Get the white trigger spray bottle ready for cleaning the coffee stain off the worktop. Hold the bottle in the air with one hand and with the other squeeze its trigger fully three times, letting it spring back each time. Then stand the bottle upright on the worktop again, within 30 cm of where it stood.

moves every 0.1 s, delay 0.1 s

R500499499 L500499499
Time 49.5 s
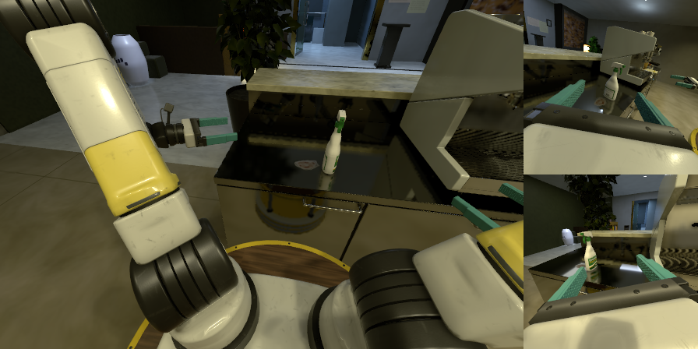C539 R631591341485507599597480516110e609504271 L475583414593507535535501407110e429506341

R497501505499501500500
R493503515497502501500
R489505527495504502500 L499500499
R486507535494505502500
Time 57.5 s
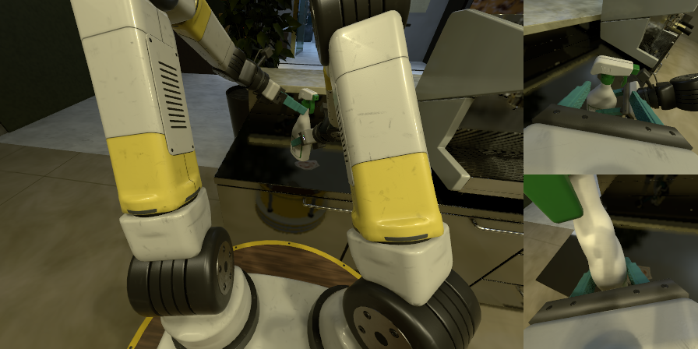C539 R539611436474564572594500534057e528503334 L531571428578556528534500406086e459492333

R500498499 L500499498
hold
L501499498500500501500
L501499498
hold
L501500499
L508507503500501499500
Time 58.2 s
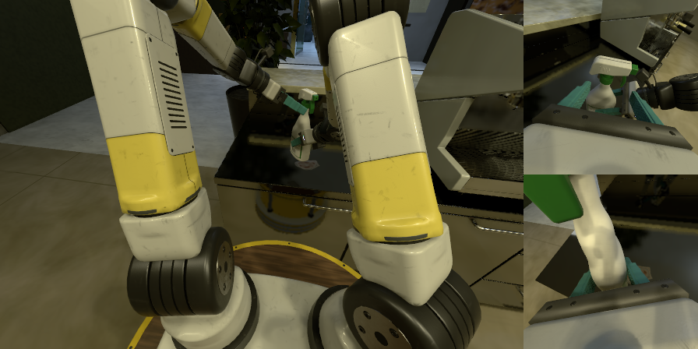C539 R539612437474564572594500534057e528503334 L531571428578556528534500406086e459491332

L516514508
L523518510500501499500
L525518508
L521514506
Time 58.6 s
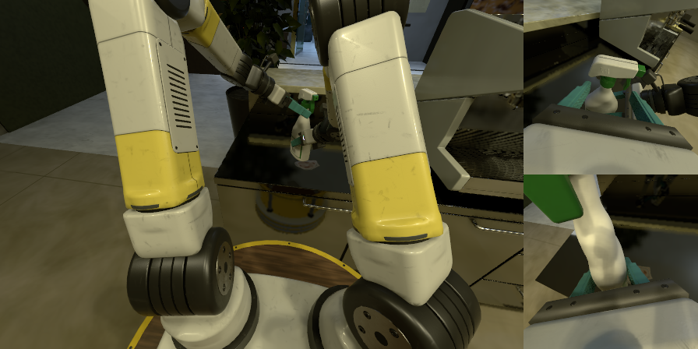C539 R539612437474564572594500534057e528503334 L537576431579555527533499406086e461495339

L515509503
L507504501
hold
hold
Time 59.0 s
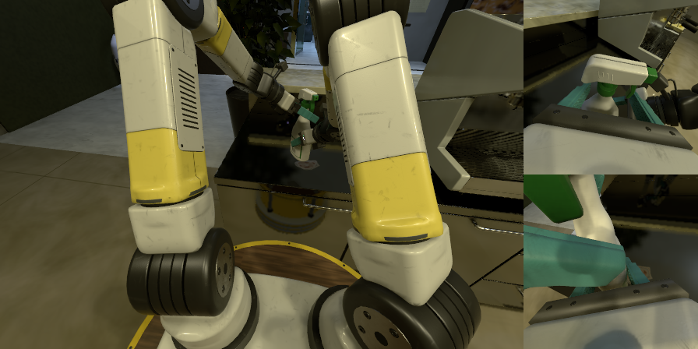C539 R539612436474564572594500534057e528503334 L544581433579555527533499406086e463498344

L500499499500500500460
L500499499500500500460
L500500499500500500460
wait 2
L501499498500500500460
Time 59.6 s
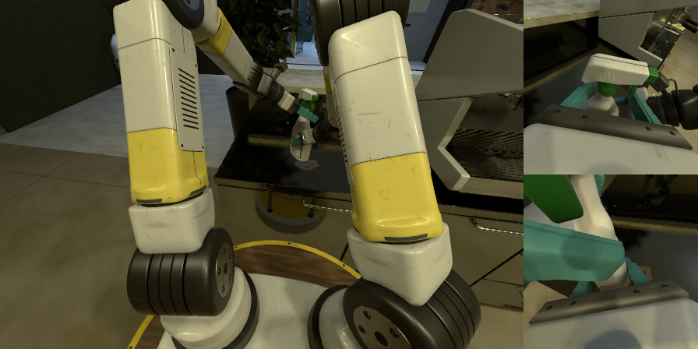C539 R539612436474564572594500534057e528503334 L544581433579555527533499406070e463498344

L502499497500500500490
L501499497499500500490
L501499497499500500490
L501499497499500500490
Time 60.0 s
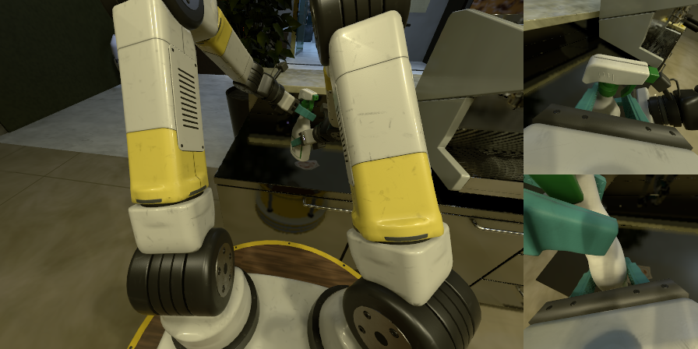C539 R539612436474564572594500534057e528503334 L544581434579555528533501406051e463498344

L501499496498501500490
R500497500 L501499496498501500490
L501499496498500499490
L502499496498500499490
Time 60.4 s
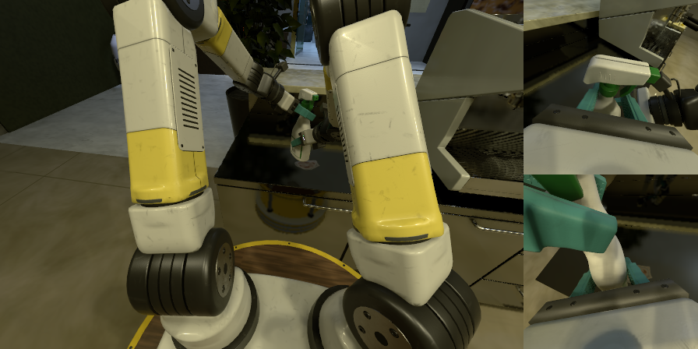C539 R539612436474565572594500534057e528503334 L544581434578555528533501405047e463498344

hold
R500497500501500501500
hold
L501499496
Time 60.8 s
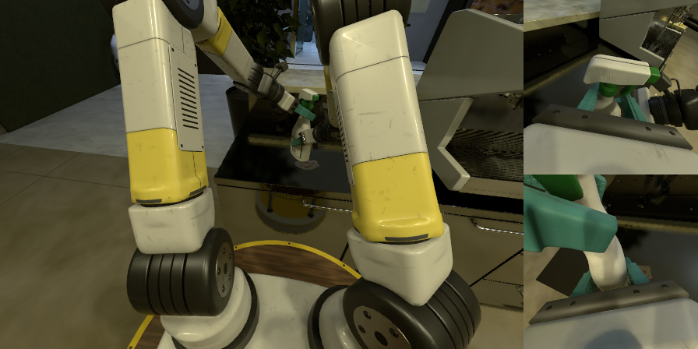C539 R539611436474565572594500534057e528503334 L544581434578555528533501406047e463498344

hold
hold
L501499496498501500531
hold
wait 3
